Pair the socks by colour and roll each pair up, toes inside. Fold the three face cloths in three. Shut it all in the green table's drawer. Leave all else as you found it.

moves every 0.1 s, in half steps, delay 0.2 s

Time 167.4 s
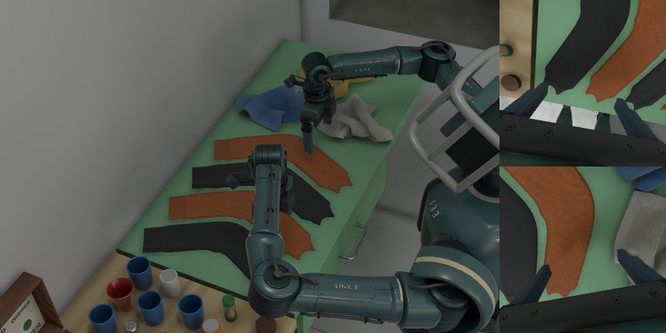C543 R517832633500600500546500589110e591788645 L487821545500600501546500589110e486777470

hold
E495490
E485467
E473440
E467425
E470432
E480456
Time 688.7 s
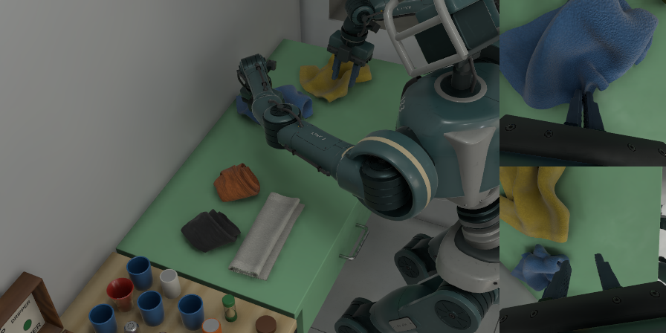C543 R537820674481598496582514444040e621770688 L485844666513598517579500438005e495780585

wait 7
L498504499500500500490
hold
hold
hold
hold
L498500496
L497496493497498500500
L494488488496496502500e487484494
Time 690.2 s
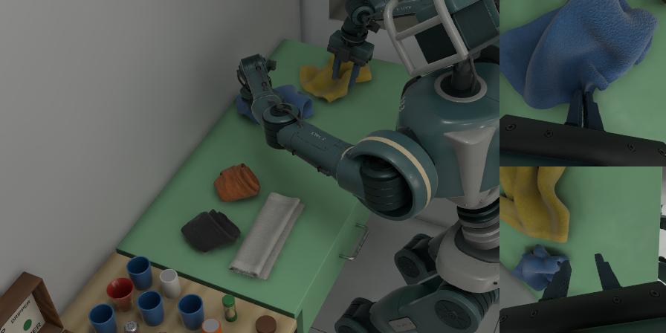C543 R537820674481598496582514444040e621770688 L485844666513598517579500438005e495780585

L491480484496494502500
L487480476496494502500
L485486470495496504500
L481488465495496504500
L480492462493494503500
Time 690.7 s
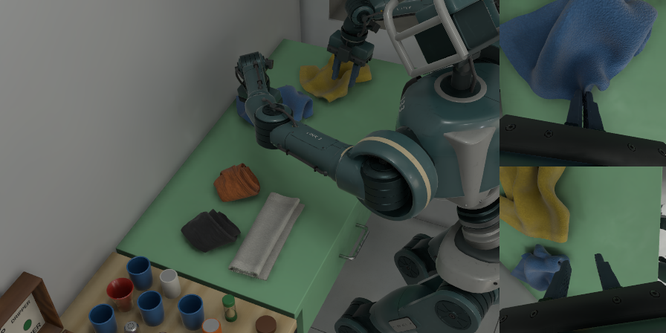C543 R537820674481598496582514444040e621770688 L482841662510599514581500442005e490776582

L480494459493494503500
L480496459495496504500
L479498461496496502500
L479500461496496502500e477488467
L480500462497496500500e478486472
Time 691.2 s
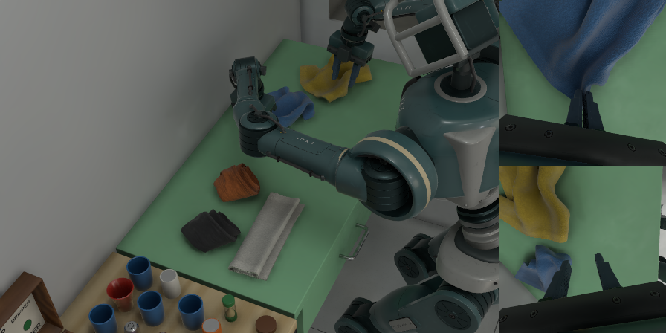C543 R537820674481598496582514444040e621770688 L477839651506599510584500445004e482774573

L482500463497496500500
L480500462497496500500
L480498462497496500500
L484500467497496500500
L487500474497496500500
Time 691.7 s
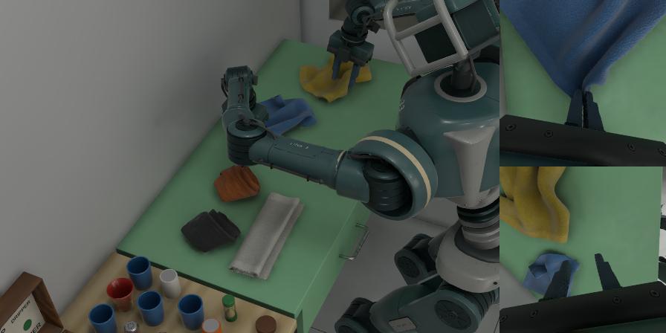C543 R537820674481598496582514444040e621770688 L471838641505600507585500448004e476771564

L490500483
L492500490499498502500
hold
hold
hold
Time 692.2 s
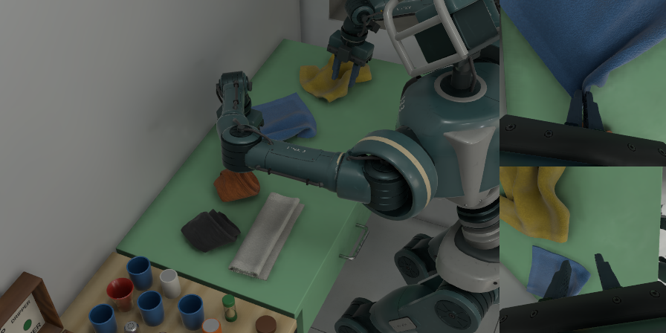C543 R537820674481598496582514444040e621770688 L468838635503600506587500450004e473771559

hold
R498500499500502500494 L501500498
R498500499500504500500
R497500498498508499500
R493500495498514499500
R492502494500518497500
R491502492500522497500
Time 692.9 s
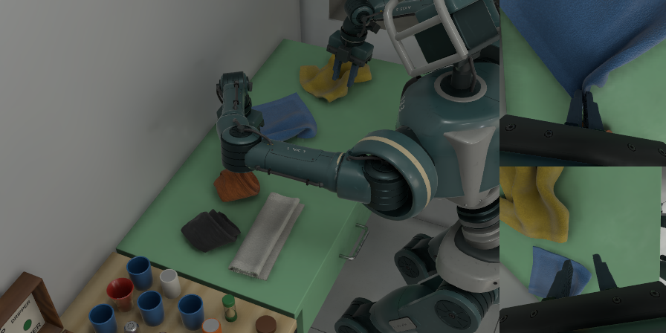C543 R536820674481598496580513442034e621770688 L468838635503600506587500450004e473771558

R490502490500528497500
R487502491500532497500
R485504490500534497500
R484504489500536497500e474490499
R484504489501536496500e468492497
